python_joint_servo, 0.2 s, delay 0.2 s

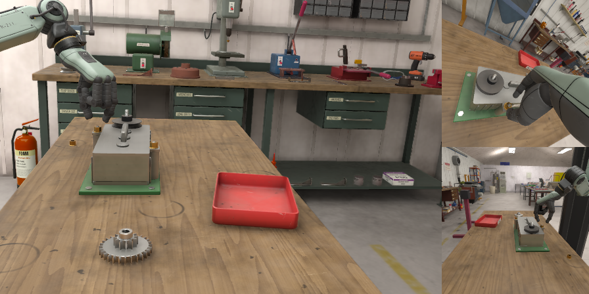R joints 27 0 107 -36 -97 69, 407 -293 129, 1 1 -100, -24 -97 -1, 17, tips 19 31 148, 20 82 150, 8 52 89, -13 48 80. Torso joints 833. Base. Camera -639 -775 364, 95 15 -26, 17 -98 6
arm.servo_j([0.472, 0.007, 1.876, -0.620, -1.687, 1.208])
arm.gripper.move(0.017)
arm.move_thumb(0.019, 0.031, 0.148)
arm.move_index(0.020, 0.082, 0.150)
arm.move_middle(0.008, 0.052, 0.089)
arm.move_ring(-0.013, 0.048, 0.080)
torso.move(0.833)
base.move(0.000, 0.000, 0.000)

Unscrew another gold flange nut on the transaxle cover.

arm.servo_j([0.469, 0.009, 1.856, -0.625, -1.680, 1.223])
arm.move_thumb(0.019, 0.030, 0.148)
